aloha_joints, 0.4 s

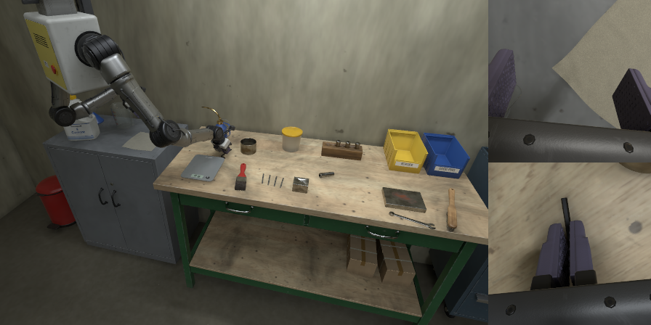R joints 15 26 -27 67 -153 41 8, 546 -328 20, 53 6 -85, 12 -99 0, 6. L joints -20 1 0 126 8 -79 151, 341 218 156, 45 -12 -88, -46 -88 -11, 94. Torso joints 655. Base. Camera -399 -1406 869, 59 59 -55, 70 -71 0
[-0.349, 0.010, 0.009, 2.196, 0.137, -1.378, 2.641, 1.00, 0.263, 0.457, -0.470, 1.173, -2.670, 0.711, 0.140, 0.06, 0.655, 0.000, 0.000, 0.000]

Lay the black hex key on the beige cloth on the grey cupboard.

[-0.349, 0.010, 0.008, 2.196, 0.137, -1.378, 2.641, 1.00, 0.258, 0.466, -0.465, 1.203, -2.675, 0.731, 0.151, 0.01, 0.655, 0.000, 0.000, 0.000]
